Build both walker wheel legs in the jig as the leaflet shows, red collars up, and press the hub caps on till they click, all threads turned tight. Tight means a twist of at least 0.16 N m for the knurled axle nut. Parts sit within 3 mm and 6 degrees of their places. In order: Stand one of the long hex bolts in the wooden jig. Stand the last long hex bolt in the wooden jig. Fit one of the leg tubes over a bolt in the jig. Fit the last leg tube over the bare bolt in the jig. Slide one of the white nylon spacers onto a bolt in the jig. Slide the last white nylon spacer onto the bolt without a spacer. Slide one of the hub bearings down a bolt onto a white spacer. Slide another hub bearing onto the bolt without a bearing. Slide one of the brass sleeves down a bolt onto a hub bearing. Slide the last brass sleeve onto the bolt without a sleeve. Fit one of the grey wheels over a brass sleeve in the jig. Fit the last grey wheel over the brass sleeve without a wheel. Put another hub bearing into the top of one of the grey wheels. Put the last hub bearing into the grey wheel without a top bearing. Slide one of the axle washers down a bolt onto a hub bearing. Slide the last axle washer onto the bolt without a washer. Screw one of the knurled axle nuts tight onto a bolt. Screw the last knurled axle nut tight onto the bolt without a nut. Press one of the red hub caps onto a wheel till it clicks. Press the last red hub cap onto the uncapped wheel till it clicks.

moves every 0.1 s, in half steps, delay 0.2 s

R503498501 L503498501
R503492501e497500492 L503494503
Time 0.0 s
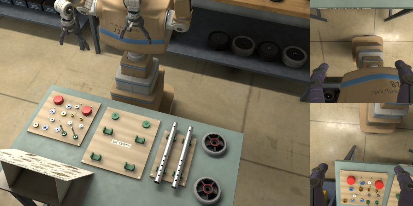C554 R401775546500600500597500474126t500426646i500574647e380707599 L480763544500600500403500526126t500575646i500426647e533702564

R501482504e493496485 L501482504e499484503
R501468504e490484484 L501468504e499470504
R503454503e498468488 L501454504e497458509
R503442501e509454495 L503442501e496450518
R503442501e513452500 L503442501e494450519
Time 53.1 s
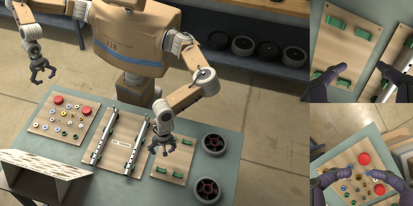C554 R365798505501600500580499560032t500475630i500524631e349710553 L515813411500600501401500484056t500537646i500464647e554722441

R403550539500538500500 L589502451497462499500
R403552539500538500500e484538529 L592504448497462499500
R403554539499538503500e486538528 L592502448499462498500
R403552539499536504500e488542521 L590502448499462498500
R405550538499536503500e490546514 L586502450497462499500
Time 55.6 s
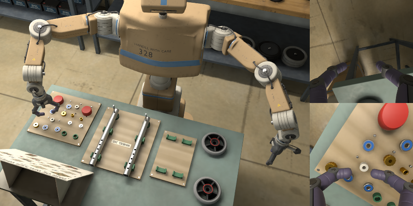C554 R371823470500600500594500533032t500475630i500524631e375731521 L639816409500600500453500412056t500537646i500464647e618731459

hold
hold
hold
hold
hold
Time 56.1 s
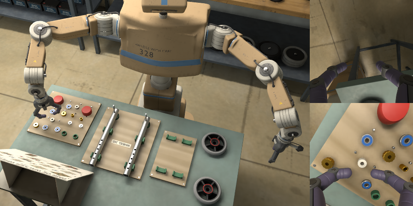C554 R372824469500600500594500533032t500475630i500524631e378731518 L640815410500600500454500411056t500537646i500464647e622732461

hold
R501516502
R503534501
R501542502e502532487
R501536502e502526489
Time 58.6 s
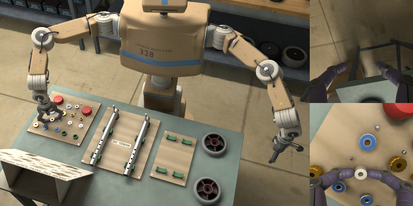C554 R372835469500600500594500533021t500480630i500517631e378738516 L640815410500600500454500411056t500537646i500464647e621731461

Rt500502497i500494496
Rt500505496i500490494
R501484502
R503460501t500507498i500491496
R515444501i500491496
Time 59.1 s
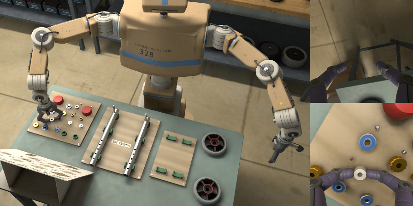C554 R372835469500600500594500533017t500481629i500514630e378738516 L640815410500600500454500411056t500537646i500464647e621731461

R537442498
R564448495
R589460493
R603466493
R607468493
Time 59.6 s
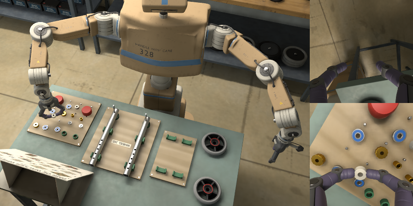C554 R379824468500600499594500533016t500482630i500514630e377733518 L640815410500600500454500411056t500537646i500464647e621731461

R609468493e528472452
R609468493e538458445
R609468493
R608468495e545466445
R606470494e554464442
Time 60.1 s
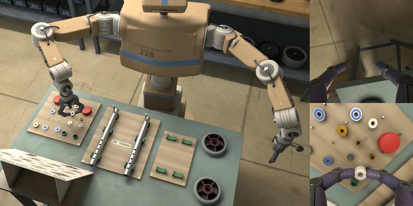C554 R406816466499600499594501533016t500482630i500514630e382726510 L640815410500600500454500411056t500537646i500464647e621731461

R606468494e561466442
R606470494e563476443
R606472494e568480445
R606480494
R607486493
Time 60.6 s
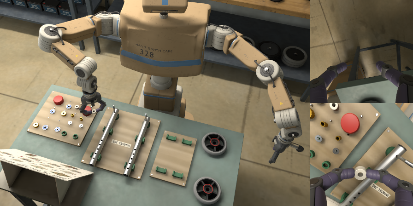C554 R434808464499600499594501533016t500482630i500514630e396718496 L640815410500600500454500411056t500537646i500464647e621731461

R609492493
R607496493
R607498493
R606500494
R607500493e601502474
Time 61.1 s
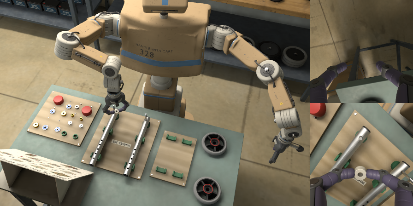C554 R462806461499600500594501533016t500482630i500514630e417716482 L640815410500600500454500411056t500537646i500464647e621731461

R606500494e602500483
R595498495499500498500e597492493
R573498497e576492500
R546498497e551496502
hold
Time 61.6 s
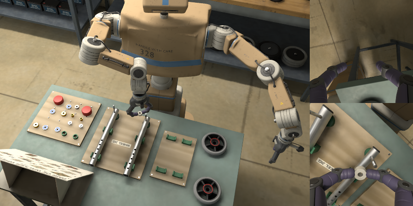C554 R489806459499600500594501533016t500482630i500514630e442716477 L640815410500600500454500411056t500537646i500464647e622731461

R501498502
R497498503
hold
hold
hold
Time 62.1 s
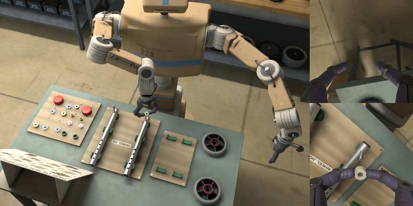C554 R495806458500600500594500533016t500482630i500514630e448715477 L640815410500600500454500411056t500537646i500464647e621731461

R495498504
hold
hold
hold
R495504516
R493510528
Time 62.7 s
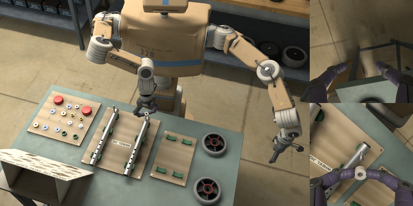C554 R495806459500600500594500533016t500482630i500514630e448715477 L640815410500600500454500411056t500537646i500464647e621731461

R494512525
R496512514
R498512507
R499516504
R499526503
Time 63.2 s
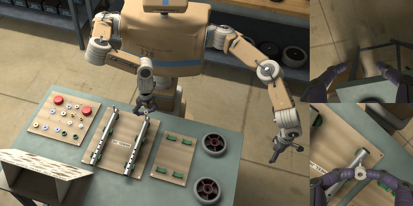C554 R494809462500600500594500533016t500482630i500514630e447716476 L640815410500600500454500411056t500537646i500464647e621731461

R499538503
R497544503
R497548503
R499544503
R499538503
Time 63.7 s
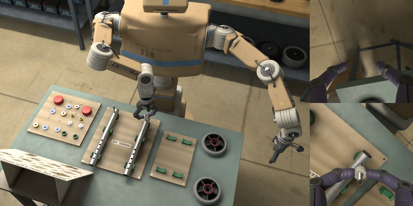C554 R494819463500600500594500533016t500482630i500514630e448722475 L640815410500600500454500411056t500537646i500464647e621731461

R499522503
hold
hold
R497498503500498500500t500504498i500492497
Rt500501499i500497499
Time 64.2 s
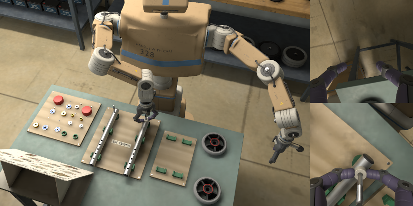C554 R494825463500600500594500533016t500482629i500514630e449728474 L640815410500600500454500411056t500537646i500464647e621731461

R499498503500498500500t500499500i500501500
R499492503500498500500t500497500i500503500
R499466503500496500500t500495501i500505500
R497436503t500493501i500509500e497452509
R495408504500498500500t500496500
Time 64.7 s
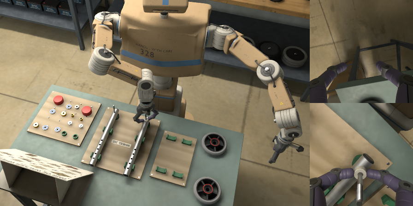C554 R494824463500600500594500535021t500479630i500516631e449728474 L640815410500600500454500411056t500537646i500464647e621731461

R485398507500496500500t500499500i500505500
R451424517
R414466527500496500500
R393492532
R387500534503496501500
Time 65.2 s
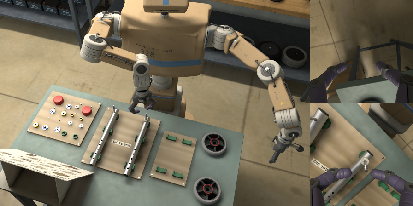C554 R488805464500600499593500538033t500475630i500524631e442714477 L640816410500600500454500411056t500537646i500464647e621731461

R386502536e401498531
R389502535501496502500e404496541
R388502536e403500550
R388504536503496501500e403508556
R389510535e407516561
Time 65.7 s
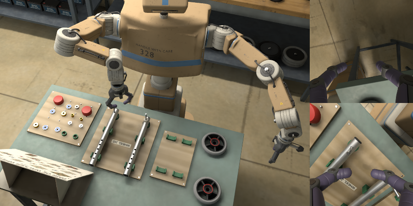C554 R459805473500600499591500541033t500475630i500524631e415712485 L640816410500600500454500411056t500537646i500464647e621731461

R389520535500496500500e413524567
R393532534
R397540533501496502500
R399548532
R402550529501498502500
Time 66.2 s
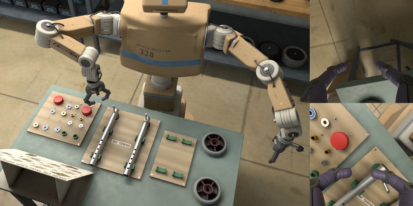C554 R432811481501600500590499543033t500475630i500524631e390717502 L640815410500600500454500411056t500537646i500464647e621731461

R401550531499496503500
R405548530
R422540524
R443530517499498503500
R468514511
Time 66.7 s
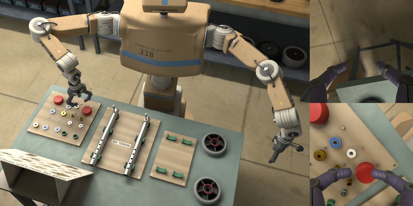C554 R407824488500600500589499546033t500475630i500524631e376730522 L640815410500600500454500411056t500537646i500464647e621731461

hold
R500498500500500500500
hold
R501498502
R501500502
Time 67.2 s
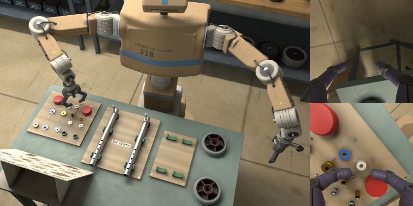C554 R401827490500600500588500547033t500475630i500524631e374733529 L640815410500600500454500411056t500537646i500464647e621732461

R501516502
R501532502e502518487
R501538502e500524487
R501532502e501522489
R499518503e502514493
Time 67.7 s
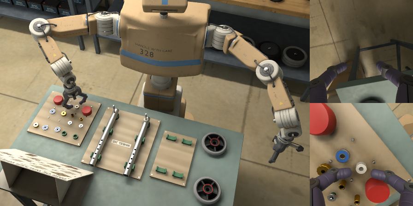C554 R401832490500600501588500547033t500475630i500524631e374735527 L640815410500600500454500411056t500537646i500464647e621731461

hold
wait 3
R501498502
R503498501
hold
hold
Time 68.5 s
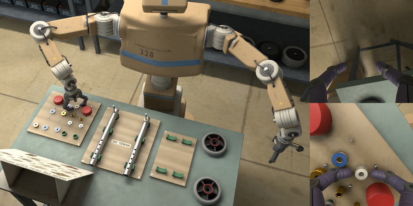C554 R401835490500600500588500547033t500475630i500524631e374738527 L640815410500600500454500411056t500537646i500464647e621732461

hold
Rt500507500i500495500
hold
Ri500495500
Ri500495500
Rt500501500i500495500
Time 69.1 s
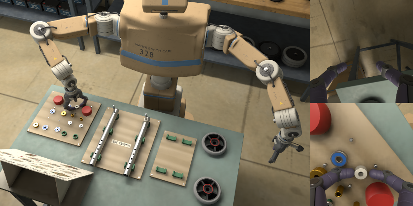C554 R401835490500600500588500547023t500481630i500520631e374738526 L640815410500600500454500411056t500537646i500464647e621732461

Rt500497500i500495500
Rt500499499i500498499
Rt500502498i500495497
Rt500506496i500493495
Rt500506497
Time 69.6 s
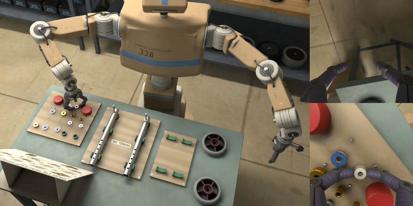C554 R401835490500600500588500547020t500480630i500516631e374738526 L640815410500600500454500411056t500537646i500464647e621732461

R501484502t500507497i500492496
R501458502t500506498i500492497
R514440497
R537434490
R561436481
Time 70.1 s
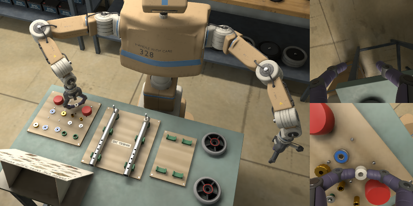C554 R401830489500600500588500547017t500482629i500515629e374737528 L640815410500600500454500411056t500537646i500464647e621732461

R582442474
R593446471e544444411
R601446468e559434406
R601446468e567440412
R600454471e569456422
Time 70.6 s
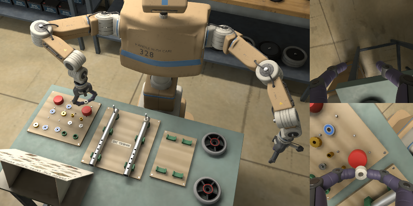C554 R420815483499600500588501547016t500482629i500515630e379728515 L640815410500600500454500411056t500537646i500464647e621732461

R604460469
R605474467
R595486470
R576496476
R548500486
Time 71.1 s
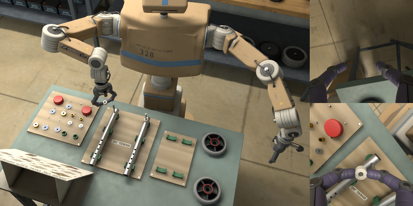C554 R448806474499600500588501547016t500482629i500515630e403715491 L640815410500600500454500411056t500537646i500464647e621732461

R521500495
hold
hold
hold
hold
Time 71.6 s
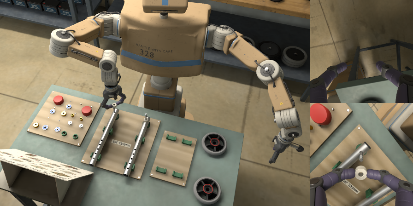C554 R455806472500600500588500547016t500482629i500515630e409716487 L640815410500600500454500411056t500537646i500464647e621731461

hold
R495498504
hold
hold
hold
R494504515
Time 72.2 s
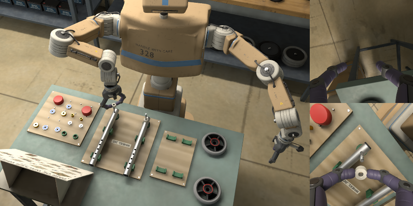C554 R455806472500600500588500547016t500482629i500515630e408716487 L640815410500600500454500411056t500537646i500464647e621731461

R491510524
R491514522
R494514513
R497514505
R499516503
R499526503e508512491
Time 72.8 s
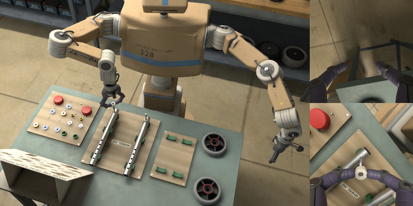C554 R453809475500600500588500547016t500482629i500515630e406718487 L640815410500600500454500411056t500537646i500464647e621731461

R499538503e504524488
R499544503e508532487
R499546503
R499544503
R499538503
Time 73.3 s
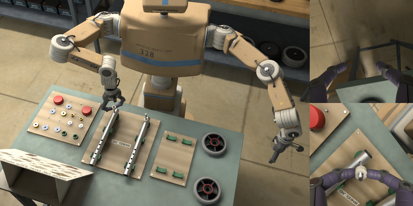C554 R453817475500600501588500547016t500482629i500515630e408723485 L640815410500600500454500411056t500537646i500464647e621731461

R499522503
R499506503
R499498503
hold
Rt500504499i500493497
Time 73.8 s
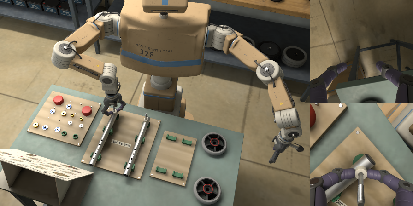C554 R453825475500600500588500547016t500483629i500515630e408729483 L640815410500600500454500411056t500537646i500464647e621731461

Rt500501500i500497499
R499498503500498500500t500499500i500501500
Rt500497500i500503500
R499494503500496500500t500495500i500505500
R499468503t500490500i500511500
R499438503t500492501
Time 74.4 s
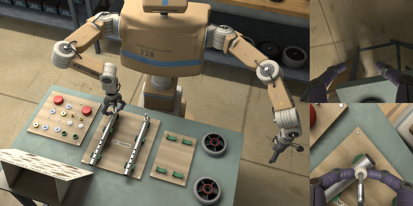C554 R453825475500600500588500548021t500480629i500517630e408729483 L640815410500600500454500411056t500537646i500464647e621731461

R497410503t500495501i500507501
R489400504500502500500t500499500
R451430506e459450548
R415474510e438470561
R392504511e428496567
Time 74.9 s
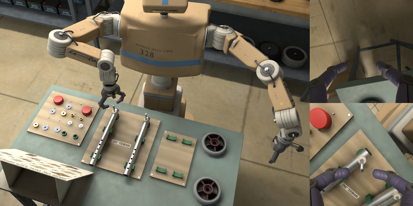C554 R452807475500600499588500548039t500472630i500527631e406717488 L640815410500600500454500411056t500537646i500464647e621731461

R388518512e426520567
R390526512e433534565
R392530511e440532567
R390530512e448536566
R393530513499502503500e456540563
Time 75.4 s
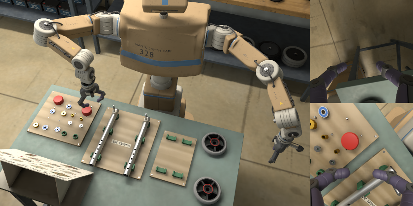C554 R425810477501600500588499548039t500472630i500527631e388718505 L640815410500600500454500411056t500537646i500464647e621731461

R391532514
R392532511
R389530510
R392530511
R392530511
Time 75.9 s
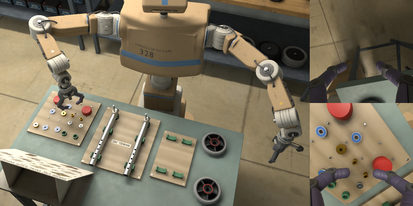C554 R397819480501600500588499547039t500472630i500527631e376727523 L640815410500600500454500411056t500537646i500464647e621732461

R396528512499502503500
R414522508
R437516507
R465508503
hold
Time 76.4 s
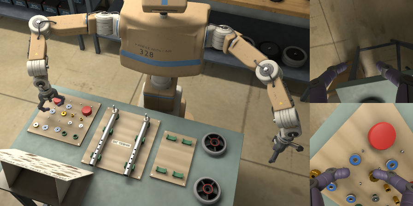C554 R372826482501600500588499547039t500472630i500527631e373733531 L640815410500600500454500411056t500537646i500464647e621732461

hold
hold
hold
hold
R504496501
hold
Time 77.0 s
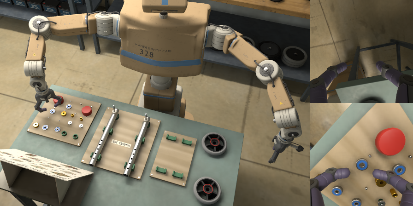C554 R369827482500600500589500547039t500472630i500527631e373734531 L640815410500600500454500411056t500537646i500464647e621732461

hold
R503498501
hold
R501500502
R501514504
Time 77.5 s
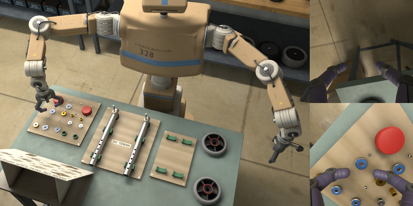C554 R370827482500600500588500547039t500472630i500527631e373734531 L640815410500600500454500411056t500537646i500464647e621732461

R501530504e501520489
R501536504e502524489
R499530503500500500500e504520488
R501516502
hold
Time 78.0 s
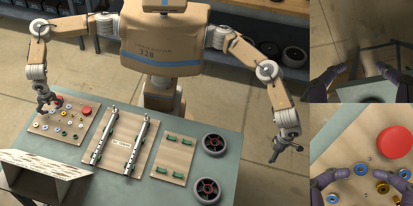C554 R370833483500600500589500546039t500472630i500527631e373737530 L640815410500600500454500411056t500537646i500464647e621732461

hold
hold
hold
Rt500506501i500495500
hold
Ri500495500
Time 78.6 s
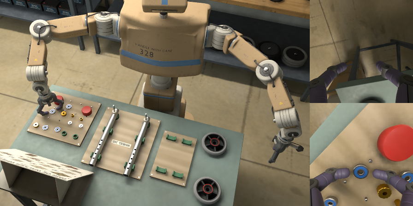C554 R370835482500600500588500547039t500472630i500527631e374738529 L640815410500600500454500411056t500537646i500464647e621731461

Rt500503500i500495500
Ri500495500
Ri500495500
Rt500503500i500495500
Rt500499499i500499499
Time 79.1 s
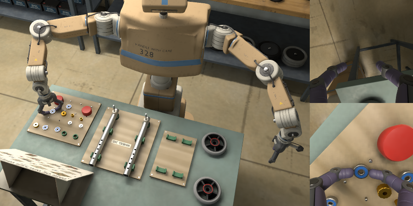C554 R370835482500600500588500547024t500479630i500520631e374738529 L640815410500600500454500411056t500537646i500464647e621731461

Rt500501498i500496497
Rt500502498i500495497
R501496502t500504499i500495498
R501474502
R504450501
R526440495t500504498i500494498
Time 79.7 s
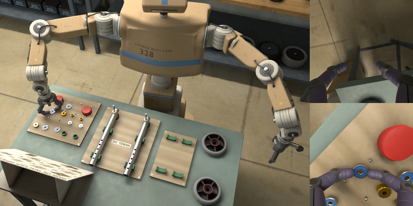C554 R370835482500600500588500547022t500479630i500518630e373738529 L640815410500600500454500411056t500537646i500464647e621731461

R552442493i500493498
R580452486t500505498i500492497
R599460481
R607466481t500506498i500491496e515474451
R610468482e521464442
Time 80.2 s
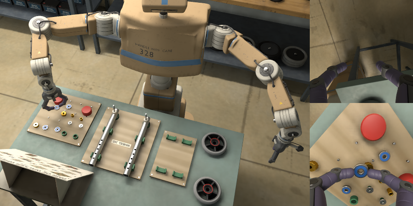C554 R382822480499600499588501547021t500480630i500518631e373734530 L640815410500600500454500411056t500537646i500464647e621731461

R612466481e528462433
R610466482e535460429
R610468482e545456426
R610468482e554458423
R612468481e557464426
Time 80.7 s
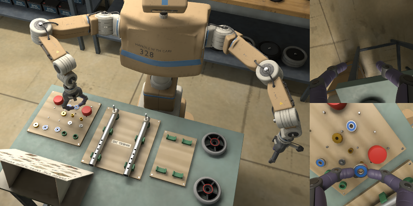C554 R409813475499600500589501547021t500480631i500518631e379726516 L640815410500600500454500411056t500537646i500464647e621731461

R609466480e565462430
R607472481e574458433
R608478483e581466435
R613486483e586480435
R614492481e589492438
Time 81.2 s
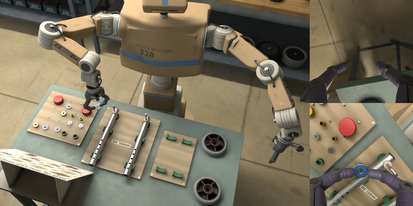C554 R437806469499600500589501547021t500480631i500518631e395715498 L640815410500600500454500411056t500537646i500464647e621731461

R610496482e592500446
R609498480e596502453
R612498481
R612500481
R610500482
